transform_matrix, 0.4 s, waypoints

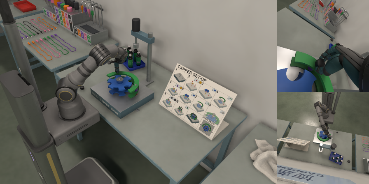R 505 144 156, -2 1 -100, 51 86 0, 23, tips 13 21 104, 20 57 105, 5 57 104. Base. Camera -339 -947 1082, 54 56 -63, 73 -69 1
matrix: -0.858 0.514 -0.025 0.505 0.513 0.858 0.009 0.144 0.026 -0.005 -1.000 0.156; gripper: 0.023; thumb: 0.013 0.021 0.104; index: 0.020 0.057 0.105; middle: 0.005 0.057 0.104
base: 0.000 0.000 0.000

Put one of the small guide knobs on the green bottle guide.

matrix: -0.857 0.515 -0.027 0.505 0.515 0.857 0.011 0.144 0.029 -0.005 -1.000 0.155; gripper: 0.032; thumb: 0.013 0.016 0.104; index: 0.020 0.062 0.105; middle: 0.005 0.061 0.104
